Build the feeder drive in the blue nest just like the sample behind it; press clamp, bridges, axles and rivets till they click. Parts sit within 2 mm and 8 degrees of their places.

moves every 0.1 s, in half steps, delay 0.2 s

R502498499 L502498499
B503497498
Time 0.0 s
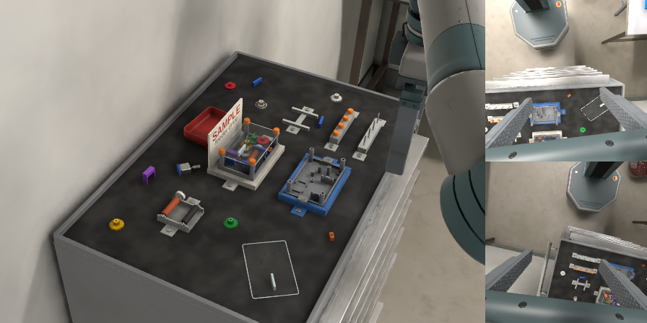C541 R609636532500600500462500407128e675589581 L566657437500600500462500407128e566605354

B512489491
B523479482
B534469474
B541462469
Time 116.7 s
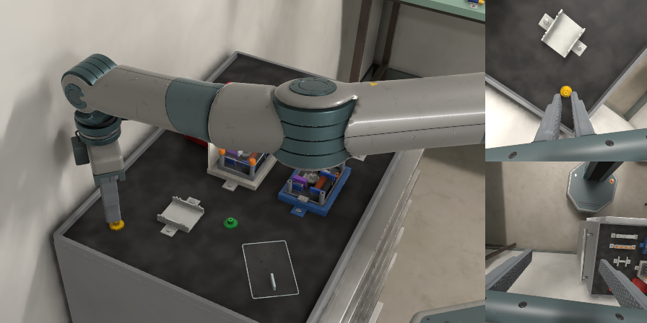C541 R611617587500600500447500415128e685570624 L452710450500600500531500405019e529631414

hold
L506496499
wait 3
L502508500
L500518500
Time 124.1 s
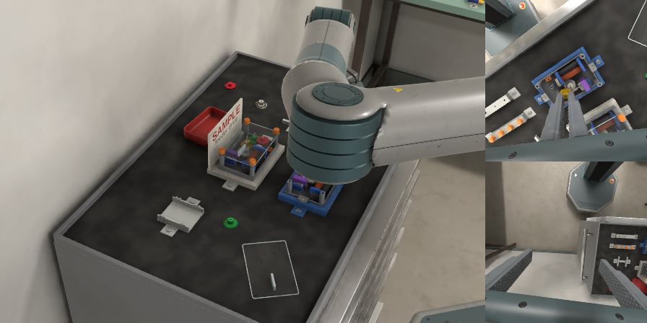C541 R611617587500600500447500415128e685570624 L541705483500600500421500439008e533623400

L502510500
L502522500
L502530499
L502528499500500500505
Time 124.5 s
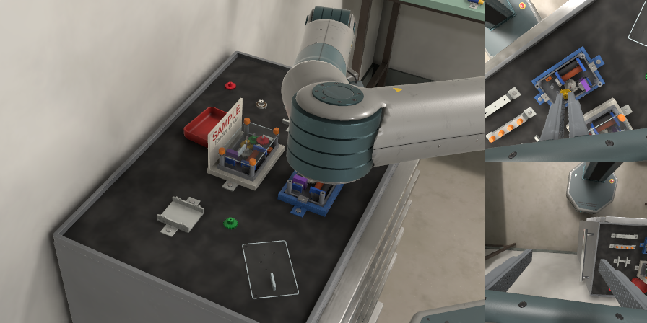C541 R611617587500600500447500415128e685570624 L541706484500600500421500439008e533624400

L502520499
hold
hold
hold
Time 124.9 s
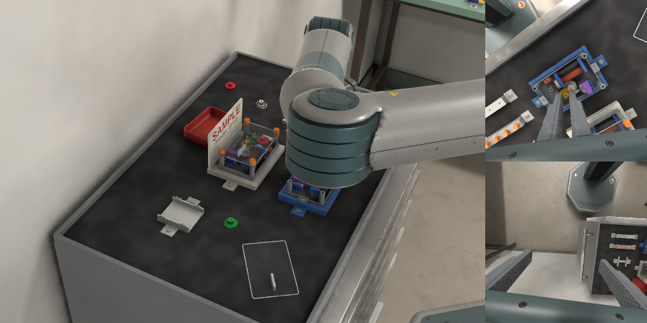C541 R611617587500600500447500415128e685570624 L541711484500600500421500439013e532626401

hold
L502476499
L504450501500496500500e501474502
L514418512500484500500e500454508
L527402525500466500500e497444528
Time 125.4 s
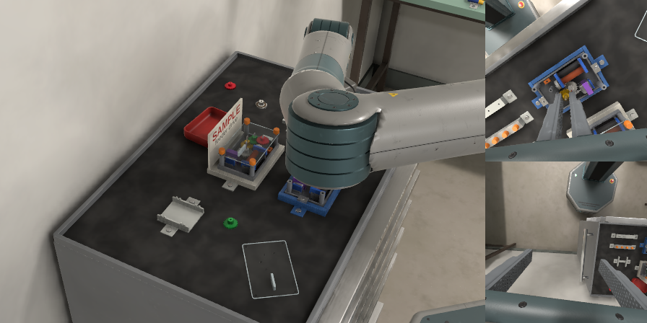C541 R611617587500600500447500415128e685570624 L541710484500600500421500439013e533625400

L548416547500438500500e490448559
L566444566500414500500e483458586
L578472579500398500500
L582488584500392500500
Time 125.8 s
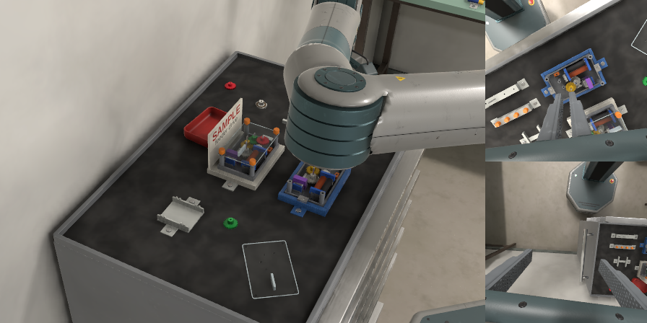C541 R611617587500600500447500415128e685570624 L545696488500600500436500423013e532616407

L584496584500388500500
L588498585502386499500e491478628
L588498585502384499500
L588498585502384499500
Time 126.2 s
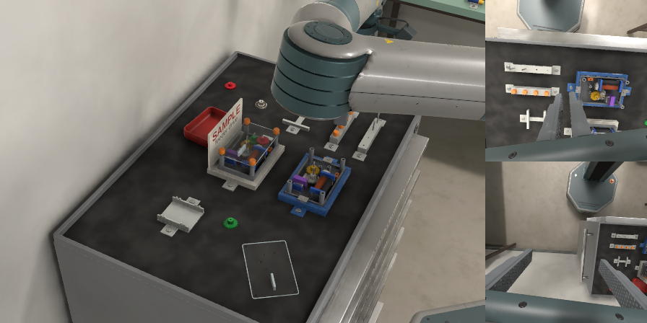C541 R611617587500600500447500415128e685570624 L558694502499600499490499401013e529613426

L585508582502388499500
L580524577502394499500
L560540558502420500500e509516597
L539552536500448500500e504528567
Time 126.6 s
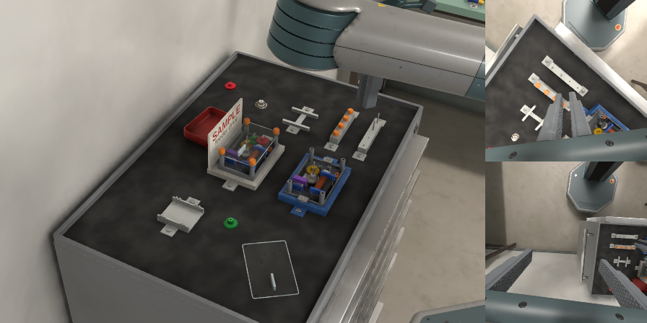C541 R611617587500600500447500415128e685570624 L572694515500600500551500414013e529610447

L519552515e500530535
L507546504502490499500e497530512
L502530499e498520501
Le499512498
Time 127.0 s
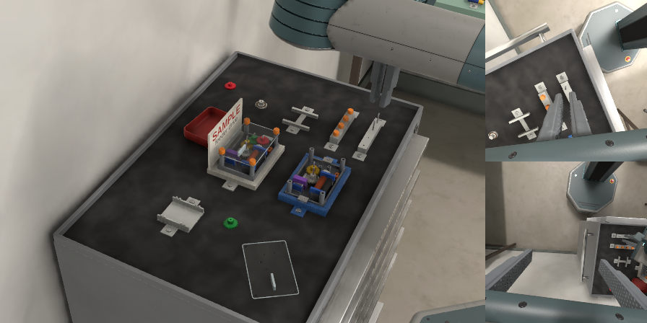C541 R611617587500600500447500415128e685570624 L578702522500600499574500432013e530614456

hold
L502500499500500500500
hold
hold
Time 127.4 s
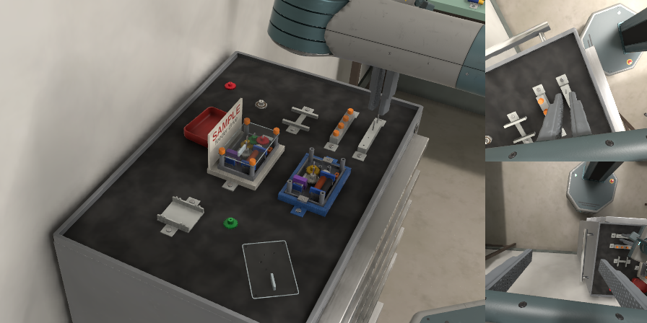C541 R611617587500600500447500415128e685570624 L578705522500600500574500433013e530616456

L501506496
L499514496
L499522496
L501524496
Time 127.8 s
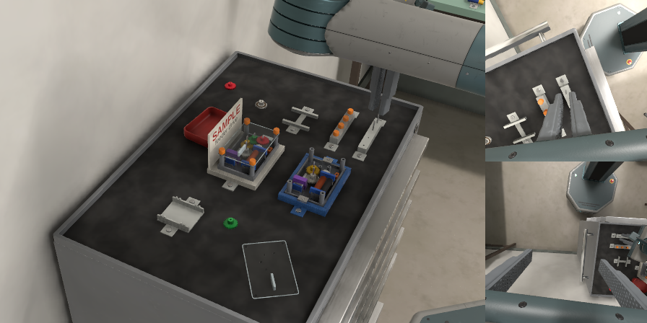C541 R611617587500600500447500415128e685570624 L578706522500600500574500433013e530616456

L500520498
L502514499
hold
hold
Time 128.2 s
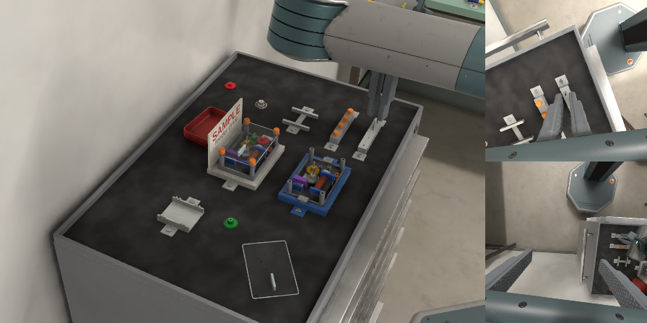C541 R611617587500600500447500415128e685570624 L578710522500600500574500433013e529619456

hold
L500498498500500500487
hold
hold
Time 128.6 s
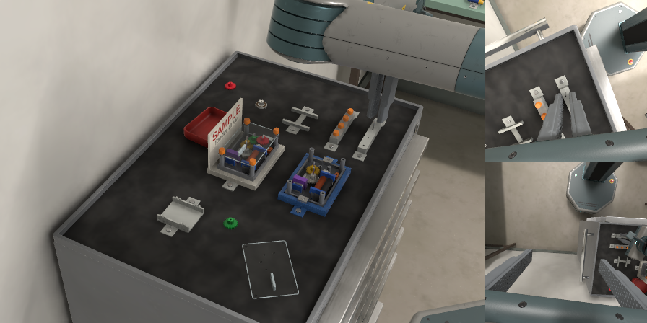C541 R611617587500600500447500415128e685570624 L578710522500600500574500433010e529619456

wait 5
L501498496
hold
hold
L501476496
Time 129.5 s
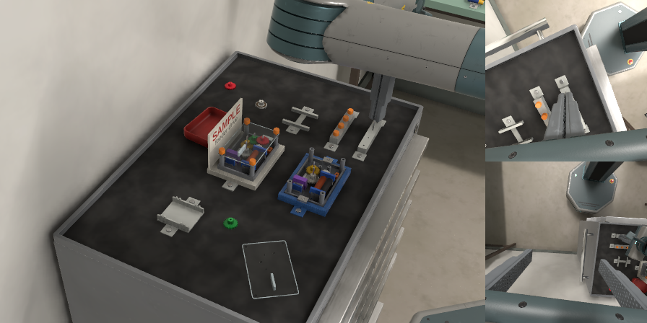C541 R611617587500600500447500415128e685570624 L578710522500600500574500433002e529619456

L501450496
L498412491500494502500
L492390484500482500500
L476398465500450500500e504434441
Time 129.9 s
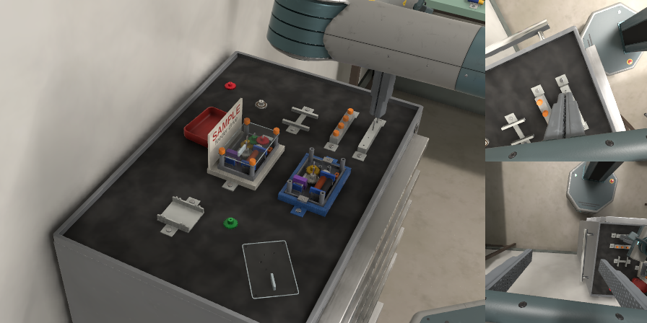C541 R611617587500600500447500415128e685570624 L578704521500600500574500433002e530615455

L459422447500420500500e500446416
L447456431500396500500e498466401
L440480424500386500500e497484394
L439494421500382500500e499498395
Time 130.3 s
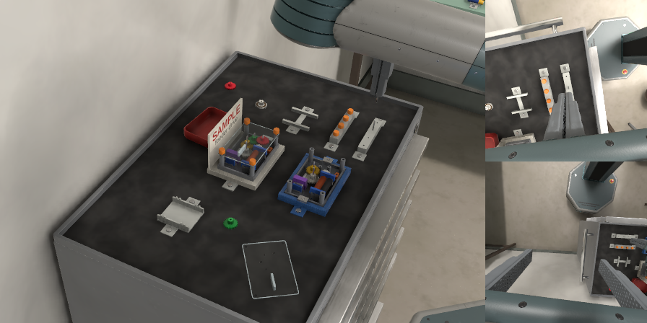C541 R611617587500600500447500415128e685570624 L572690515500600500593500463002e530606443

L439498421500382500500e503502396
L439498421500382500500e507502395
L439498421500382500500e511504396
L439498421500382500500e516502401
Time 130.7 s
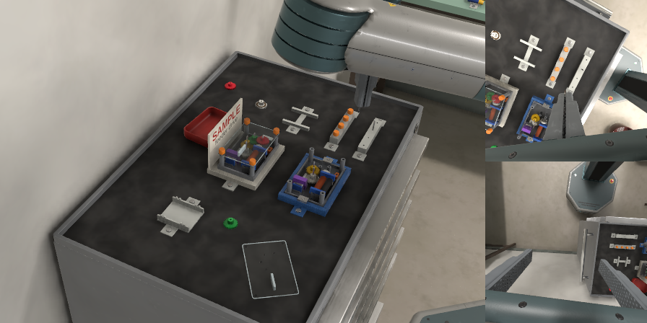C541 R611617587500600500447500415128e685570624 L562690503500600501596500528002e530605425

L440502424500382502500
L442518426500388502500
L448538434500398502500
L462556452498428500500
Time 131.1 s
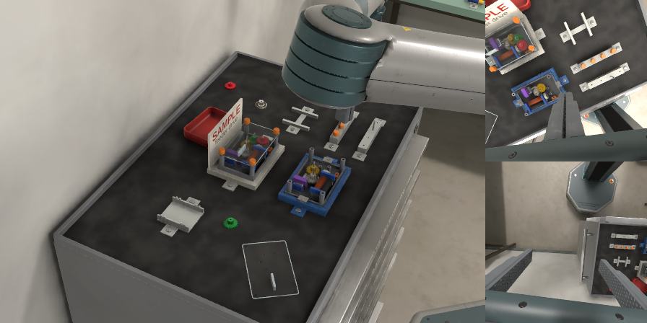C541 R611617587500600500447500415128e685570624 L552690491500600501559499581002e533606409

L480562472500456500500
L493556488
L499544496500494502500
L502526499
